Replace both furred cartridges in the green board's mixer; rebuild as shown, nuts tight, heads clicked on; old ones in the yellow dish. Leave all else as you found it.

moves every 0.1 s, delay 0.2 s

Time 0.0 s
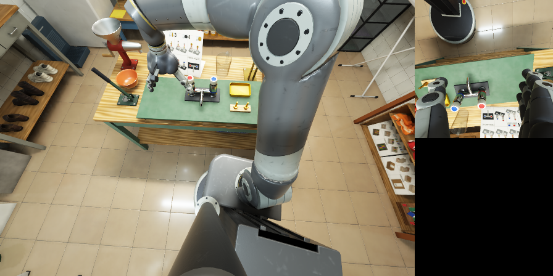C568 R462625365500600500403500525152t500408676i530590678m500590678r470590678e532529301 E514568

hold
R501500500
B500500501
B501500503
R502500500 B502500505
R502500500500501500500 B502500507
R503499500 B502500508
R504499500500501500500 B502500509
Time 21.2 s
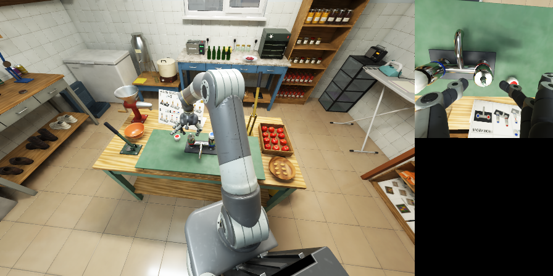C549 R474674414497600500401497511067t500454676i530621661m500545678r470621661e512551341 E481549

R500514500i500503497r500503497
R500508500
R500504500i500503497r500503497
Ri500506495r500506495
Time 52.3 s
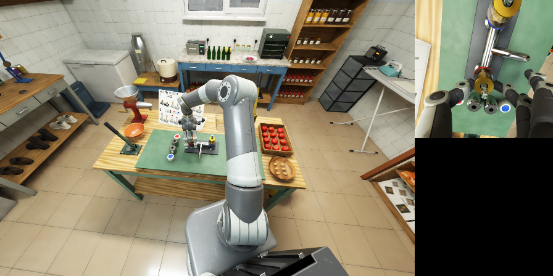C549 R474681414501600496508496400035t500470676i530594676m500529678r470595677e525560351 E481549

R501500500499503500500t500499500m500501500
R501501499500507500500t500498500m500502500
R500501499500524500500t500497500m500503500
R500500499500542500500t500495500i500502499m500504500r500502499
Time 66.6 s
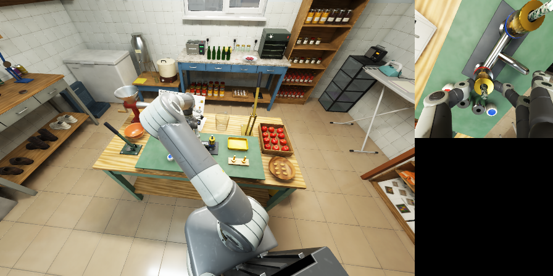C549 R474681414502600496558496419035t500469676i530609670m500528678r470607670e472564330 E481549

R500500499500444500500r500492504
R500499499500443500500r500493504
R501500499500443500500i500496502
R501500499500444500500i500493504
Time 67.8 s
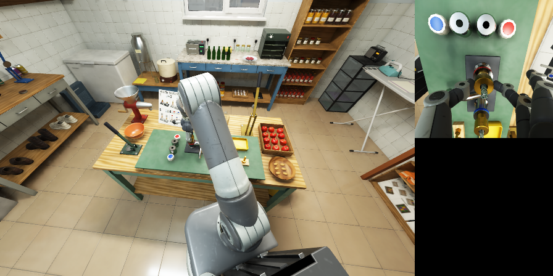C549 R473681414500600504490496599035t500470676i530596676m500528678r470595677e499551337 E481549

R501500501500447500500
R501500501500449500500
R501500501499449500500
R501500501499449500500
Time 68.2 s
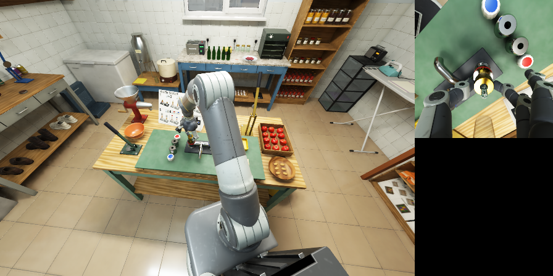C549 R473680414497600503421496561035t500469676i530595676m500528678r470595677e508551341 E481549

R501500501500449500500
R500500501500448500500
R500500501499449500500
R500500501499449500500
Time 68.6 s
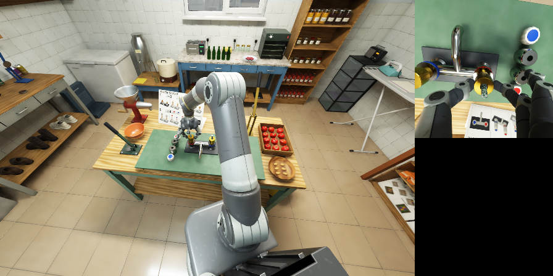C549 R473680414496600500401496485035t500469676i530594677m500528678r470595677e516554345 E481549

R500500501500449500500
R500500501500448500500
R500500501500448500500
R500500500499449500500
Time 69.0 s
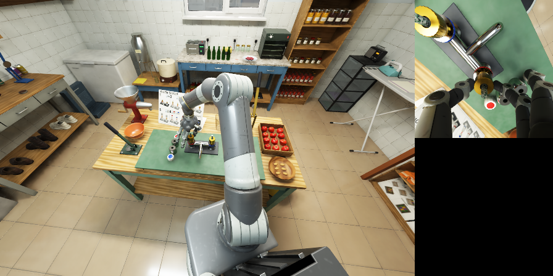C549 R474680414498600497442496419035t500470676i530594677m500528678r470595677e522557348 E481549

R500500500500450500500
R499499500500467500500
R500496500500488500500
R500496500
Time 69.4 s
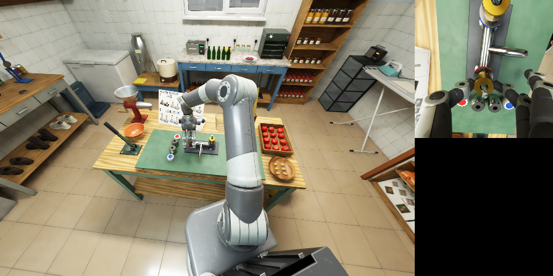C549 R474680414500600496506496400035t500470676i530594677m500528678r470595677e525559350 E481549

hold
hold
R500495500
R500489499
R500482499
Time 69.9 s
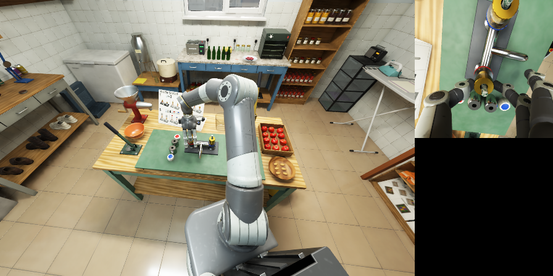C549 R474679414500600496508496400035t500470676i530594677m500528678r470595677e526559350 E481549

R500476500
R500472500
R500471499
R499479493
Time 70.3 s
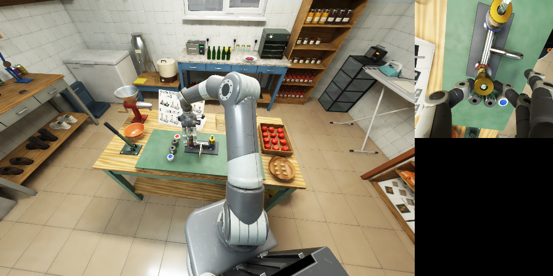C549 R473670414500600496508496400035t500470676i530594677m500528678r470595677e526554346 E481549

R497491485
R495506473
R493517464
R493524460
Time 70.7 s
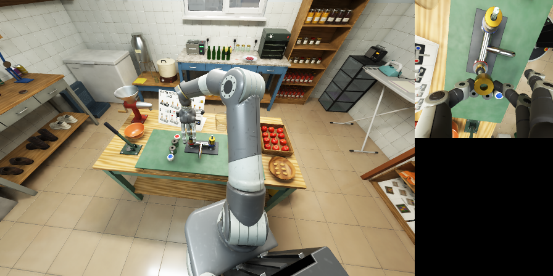C549 R473664409500600497507497400035t500470676i530594677m500528678r470595677e527549341 E481549

R493528461
R494533466
R495538471
R496542478
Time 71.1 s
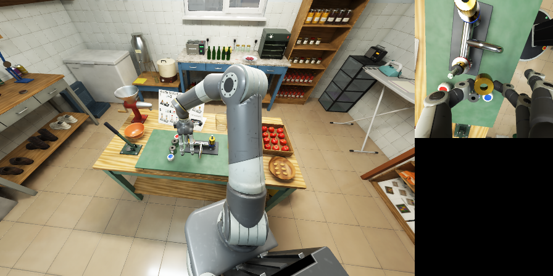C549 R469675393500600497507497400035t500470676i530594677m500528678r470595677e525547339 E481549

R497543485
R499538491
R500531496
R500522498
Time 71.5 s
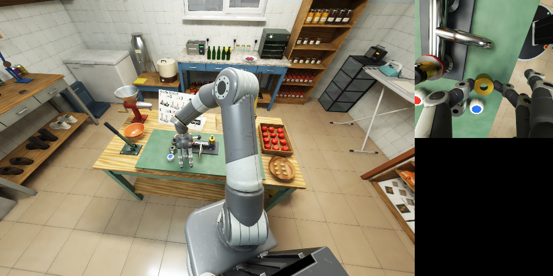C549 R468694384501600496507496400035t500470676i530594677m500528678r470595677e521554345 E481549

R500516500
R500510500
R500505500
R500502500
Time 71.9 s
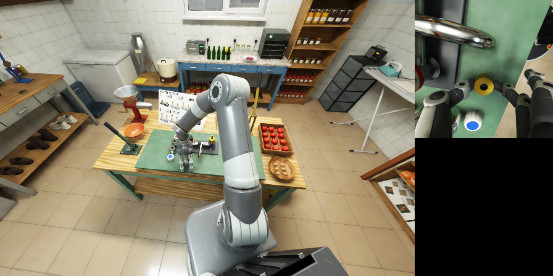C549 R468704383500600496507496400035t500470676i530594677m500528678r470595677e518558349 E481549

hold
hold
R500502500500499500500t500510497m500485496
R500501500500498500500t500499500m500499500
Rt500498500m500501500
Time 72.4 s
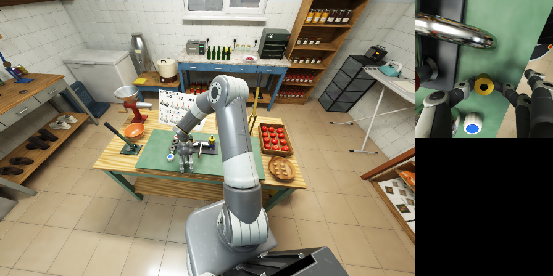C549 R468704383500600496508496400035t500470676i530594677m500528678r470595677e518558349 E481549

R500499500t500497500m500502500
R500491500t500497500m500503500
R500482500500505500500t500493500i500509496m500507500r500508496
R501477500500525500500i500517491m500508500r500517491
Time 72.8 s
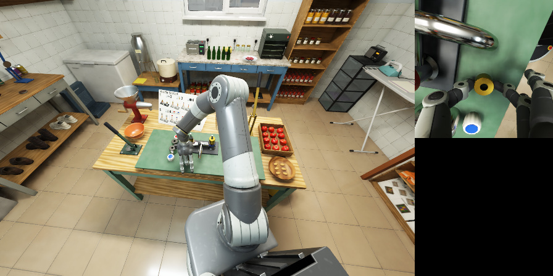C549 R468703383500600496509496400040t500467676i530594677m500531678r470595677e519558348 E481549

R501476500500546500500i500523486m500505500r500517490
R501476500499554500500i500519487r500516489
R501476500499555500500i500512491r500512491
R502476501500555500500i500508493r500512491
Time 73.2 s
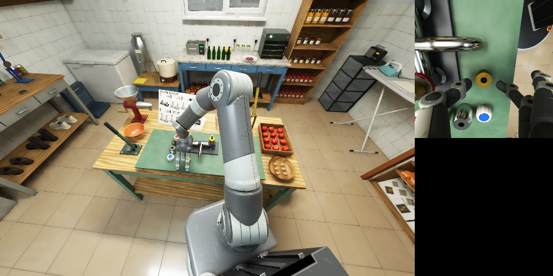C549 R468693383498600497462496408053t500461676i530613667m500538678r470610668e518550341 E481549

R502476501500555500500
R503477501500555500500r500505496
R503477502500555500500i500502498
R504477503499555500500
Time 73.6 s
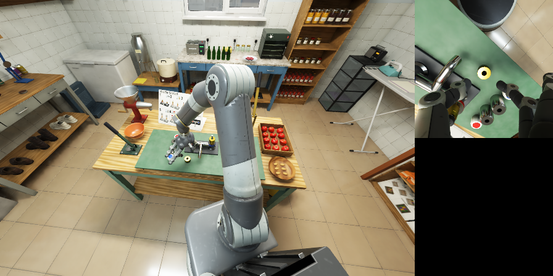C549 R469683384496600499405496468054t500461676i530623658m500538678r470623658e514541330 E481549

R505477503499555500500
R506477504500555500500
R507478504500555499500
R509479505500555500500
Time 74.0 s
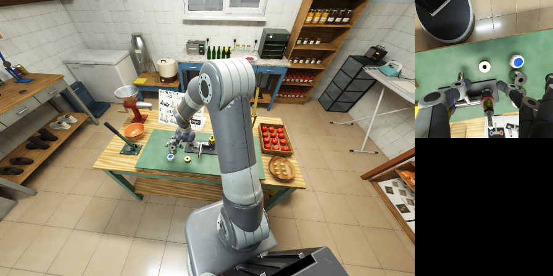C549 R471673385496600502414496551054t500461676i530624657m500538678r470624658e511536320 E481549

R510480507500554500500
R513482508500555500500
R514485509500555500500
R516488511499555500500
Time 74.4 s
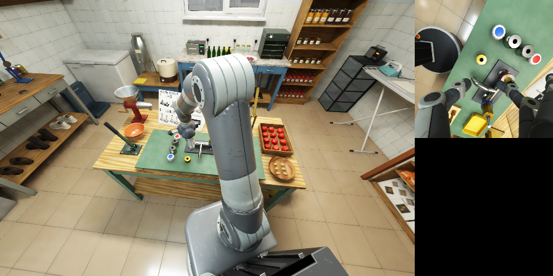C549 R475663388499600504482496598054t500461676i530624657m500538678r470624658e508533314 E481549

R518490512500555500500
R519495512500554499500
R519499512500554499500
R520502513500555500500
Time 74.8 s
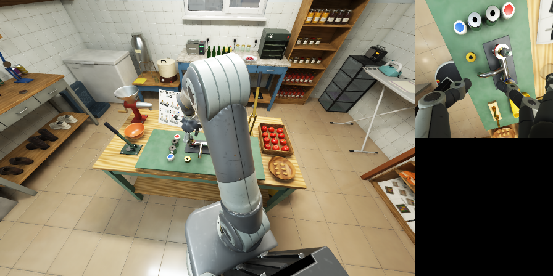C549 R482658392502600503562496578054t500461676i530624657m500538678r470624658e505533313 E481549

R520504513500555500500
R520505513500555500500
R519506513500555499500
R519506513500555499500
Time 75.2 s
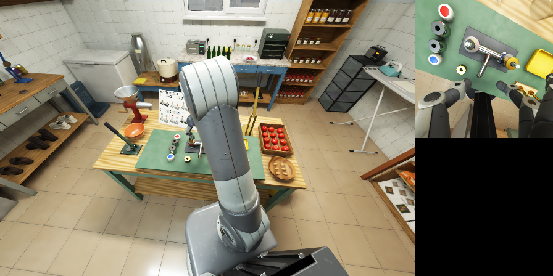C549 R491659398504600500600496505054t500461676i530624657m500538678r470624658e501537317 E481549

R520506512501555500500
R520507512501555500500
R519508512500555500500
R518509512500555500500
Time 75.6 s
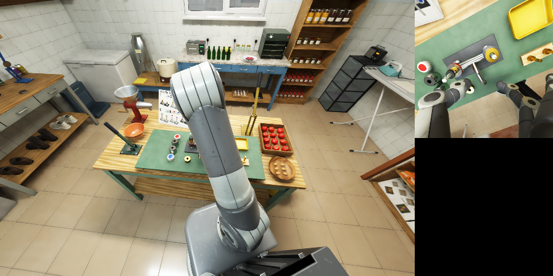C549 R500662403502600497568496427054t500460676i530624657m500538678r470624658e495542322 E481549

R519510511500554499500
R517512510500554499500
R513515508501551500500
R507518504501531500500
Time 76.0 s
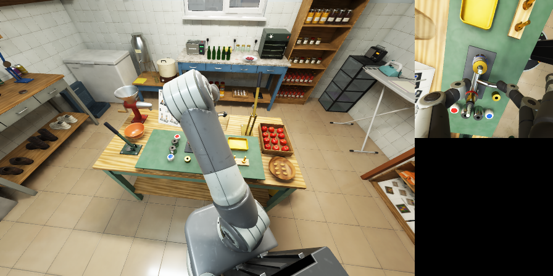C549 R508666408500600496490495401054t500460676i530624657m500538678r470624658e488550328 E481549

R503518501e486516507
R501519500500500500500e483518506
R499520500e485518506
R500517500e491513505
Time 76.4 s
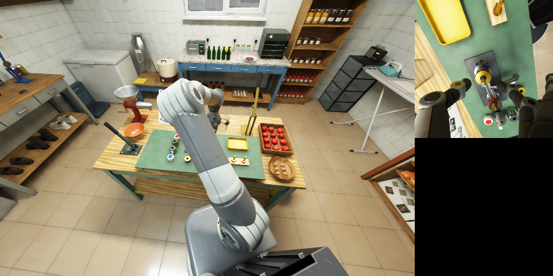C549 R511674410498600496453496412054t500460676i530624657m500538678r470624658e481558332 E481549

R500513500
R500508500
R500504500
hold
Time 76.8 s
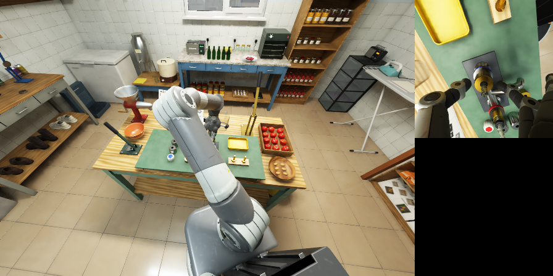C549 R511681410498600496454496411054t500460676i530624657m500538678r470624658e479562334 E481549

hold
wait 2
Rt500505500m500495500
hold
Rm500495500
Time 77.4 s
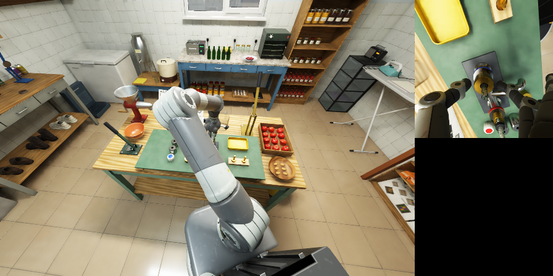C549 R511681410498600496454496411053t500461676i530624657m500537678r470624658e479562334 E481549

Rt500505500m500495500
Rt500505500m500495500
Rm500495500
Rt500504500m500499500
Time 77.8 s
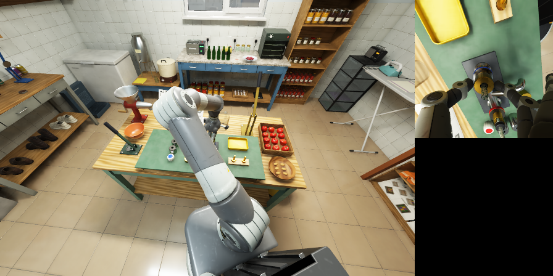C549 R511681410498600496454496411041t500467676i530624657m500531678r470624658e479562334 E481549

Rt500506498i500498502m500490497r500499501
Rt500513496i500494505m500479493r500496504
Rt500518494i500493506m500470489r500492507
R500500500500487500500t500518494i500492506r500491507
R500500500500464500500t500519494i500492506m500471489r500492506
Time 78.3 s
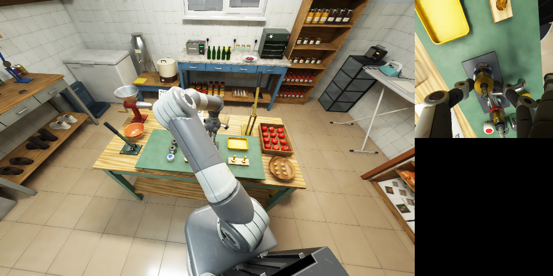C549 R511681410498600496454496411036t500469675i530620661m500529678r470621661e479562334 E481549

R500500500500448500500i500492506r500492506
R500499500500443500500i500492505r500492505
R500499500500443500500i500492505r500492505
R500500500500444500500i500492505r500495503
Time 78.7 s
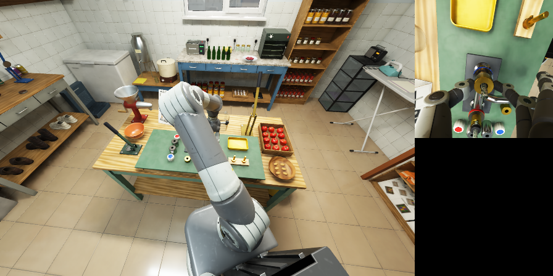C549 R511681410501600496522496403035t500469675i530611668m500528678r470611668e486557335 E481549

R500500500500444500500i500492505r500494503
R500499500500443500500i500492505r500494503
R501500500500443500500i500492504
R501500500500444500500r500494503
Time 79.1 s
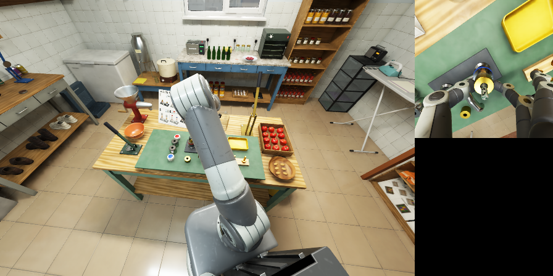C549 R511681410504600498589496455035t500470675i530601673m500528678r470602673e495551334 E481549

R500500500500444500500
R501500500499443500500i500498501r500495502
R501500500499443500500
R500500500500444501500
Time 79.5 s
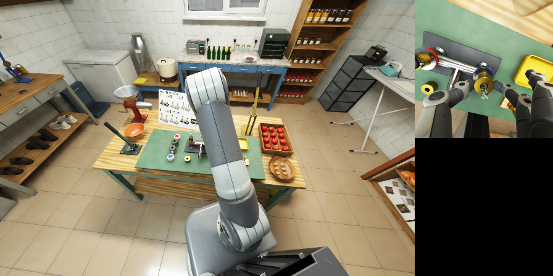C549 R511681410504600502587496550035t500469675i530596676m500528678r470596676e505547334 E481549

R500500500500444501500
R500500500500445500500
R500500500500446500500
R500500500500446500500
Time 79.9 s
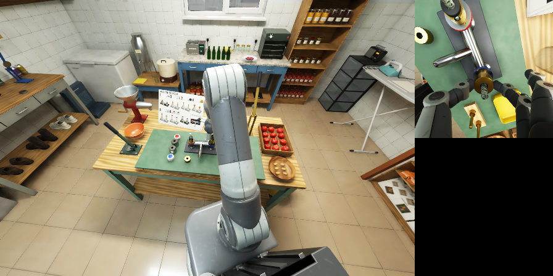C549 R511681410501600504529496596035t500470675i530595676m500528678r470595676e515545335 E481549

R500500501499446500500
R500500501499446500500
R500500500500446500500
R500500500500446500500
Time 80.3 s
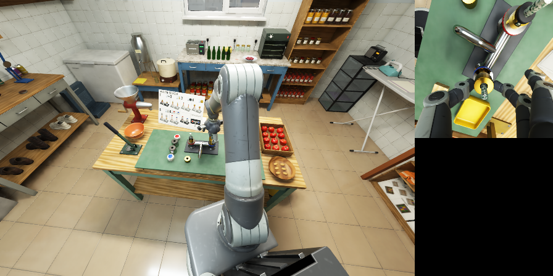C549 R511681410498600503448496586035t500469675i530595676m500528677r470595676e525545336 E481549

R500500500500447500500
R500500500499447500500
R500500500499446500500
R500500500500445500500
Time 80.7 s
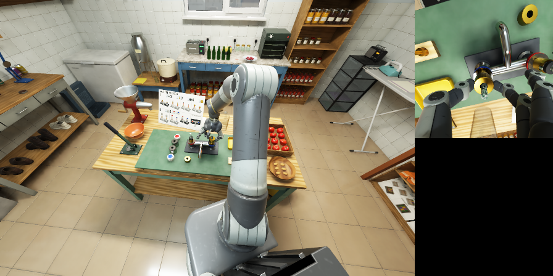C549 R511681410497600501402496520035t500469675i530595676m500528678r470595676e534546338 E481549

R500500500500446500500
R500500500499446500500
R500500500499446500500
R500500500500446500500
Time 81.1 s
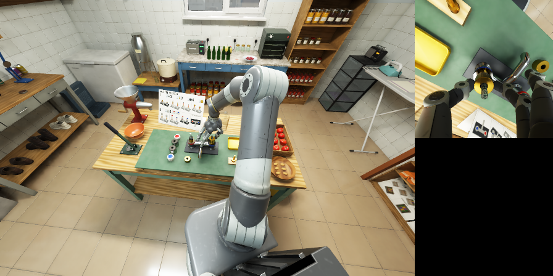C549 R511681410497600497420496440035t500469675i530595676m500528678r470595676e541550340 E481549

R500500500500447500500
R500500500500463500500
R500500500500485500500
hold
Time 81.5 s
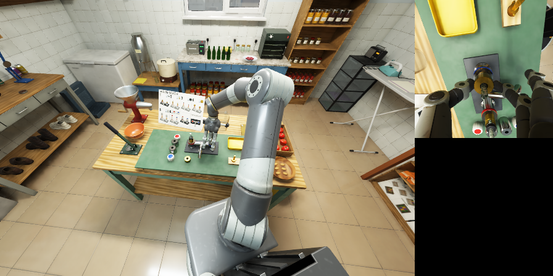C549 R511681410500600496481496402035t500470675i530595676m500528678r470595676e546552342 E481549

hold
R500500500500502500500t500512496m500481494
R500500500500502500500t500503499m500495499
R500500500500502500500t500499500m500501500
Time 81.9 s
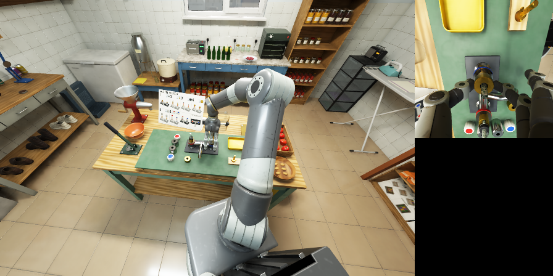C549 R511681410500600496483496402035t500469675i530595676m500528678r470595676e546552342 E481549

R500500500500506500500t500498500m500502500
R500500500500525500500t500497500m500503500
R500500500500544500500t500495500i500504498m500505500r500504498
R500500499500553500500t500491500i500516491m500508500r500515492
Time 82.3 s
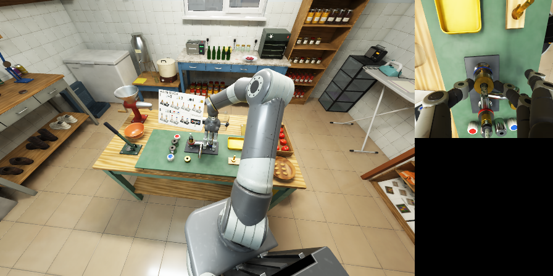C549 R511681410499600496465496406041t500467675i530595676m500531678r470595676e545552342 E481549

R500500499500554500500t500493500i500519489r500517491e491493495
R501500500501554500500t500496500i500519488m500504500r500516490
R501500500501554500500i500515489r500515489
R499500499500554500500i500511491r500513490
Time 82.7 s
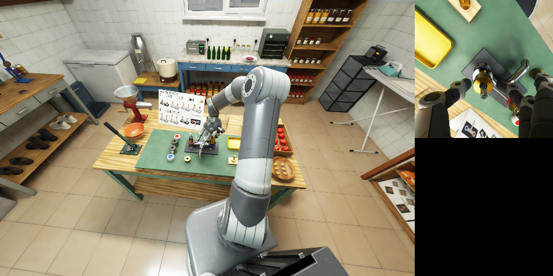C549 R511681410497600499408496462055t500460675i530613666m500539678r470611668e540549340 E481549

R499499500500554500500i500507494
R500500499500553500500r500505496
R501500499500553500500
R500500500500553500500i500501499
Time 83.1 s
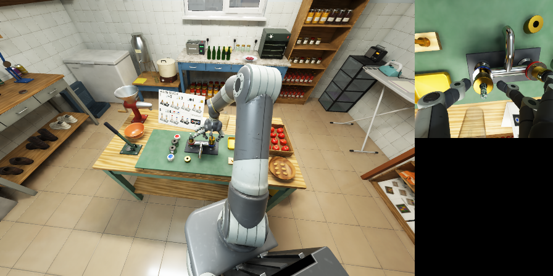C549 R511681410497600502410496543055t500460675i530623658m500539678r470624658e532546338 E481549

R499500500500553500500
R500500500500553500500
R500499500500554500500
R500499500500554500500
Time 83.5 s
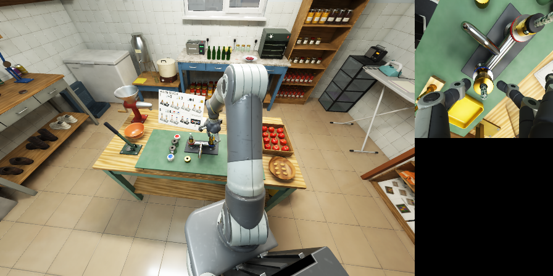C549 R511681410499600503471496596055t500460675i530624657m500539678r470624657e523545336 E481549

R499500500500553499500
R499500500500553499500
R500500500501555500500
R500500500501556500500
